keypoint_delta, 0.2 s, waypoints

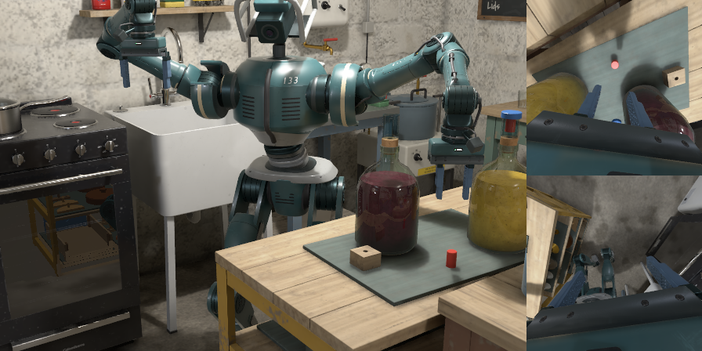R -315 252 1670, 1 100 0, -95 1 31, 110. L 412 453 1318, 0 100 1, -100 0 8, 46. Base. Camera 628, 0 29 96, 100 2 0

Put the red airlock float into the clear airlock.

R500500500 L499550481504500498495500499 B500500500
